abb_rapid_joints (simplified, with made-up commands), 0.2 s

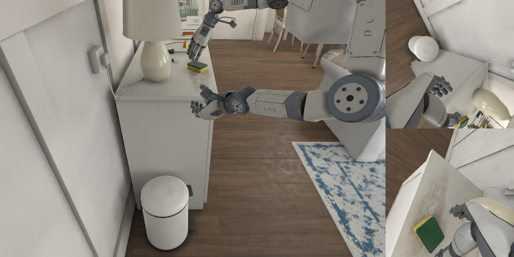R joints -19 49 19 79 70 -59 -99, 321 -502 956, 17 -47 -87, 46 81 -35, 93, tips 15 -7 124, 21 101 126, 4 101 126, -13 102 122, -28 101 104. L joints 3 32 -57 94 34 -12 138, 344 -45 965, 30 -95 3, -38 -9 92, 50, tips 15 -15 125, 21 -79 125, 4 -79 125, -12 -80 122, -27 -82 109. Torso joints 797. Camera 384 665 1360, -2 -80 -60, -100 2 2
T_ROB_R: MoveAbsJ [-18.6,48.8,19.2,78.7,69.9,-59.4,-99.3], v10, fine, tool0;
T_ROB_R: g_MoveTo 93.4;
T_ROB_R: Set_thumb [14.9,-7.3,124.2];
T_ROB_R: Set_index [21.1,101.4,125.6];
T_ROB_R: Set_middle [4.0,100.9,125.6];
T_ROB_R: Set_ring [-12.5,101.7,121.7];
T_ROB_R: Set_little [-28.1,101.3,104.0];
T_ROB_L: MoveAbsJ [3.5,31.6,-57.4,93.6,34.4,-11.5,138.0], v10, fine, tool0;
T_ROB_L: g_MoveTo 49.5;
T_ROB_L: Set_thumb [15.1,-14.6,124.5];
T_ROB_L: Set_index [21.0,-79.1,125.4];
T_ROB_L: Set_middle [4.1,-79.0,125.1];
T_ROB_L: Set_ring [-12.4,-80.0,121.7];
T_ROB_L: Set_little [-27.1,-82.3,109.1];
Set_torso [796.5];

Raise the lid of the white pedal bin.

T_ROB_R: MoveAbsJ [-18.3,46.1,22.6,74.6,73.8,-57.5,-99.9], v100, fine, tool0;
T_ROB_R: g_MoveTo 93.0;
T_ROB_R: Set_thumb [15.0,-7.4,124.2];
T_ROB_R: Set_index [21.1,100.9,125.4];
T_ROB_R: Set_middle [4.0,100.0,125.9];
T_ROB_R: Set_ring [-12.6,101.7,121.6];
T_ROB_R: Set_little [-28.1,101.4,104.2];
T_ROB_L: MoveAbsJ [2.6,29.3,-57.4,92.1,35.2,-14.1,138.9], v150, fine, tool0;
T_ROB_L: g_MoveTo 49.9;
T_ROB_L: Set_thumb [15.2,-14.3,124.6];
T_ROB_L: Set_index [21.0,-79.3,125.4];
T_ROB_L: Set_middle [4.1,-79.2,125.2];
T_ROB_L: Set_ring [-12.5,-80.0,121.7];
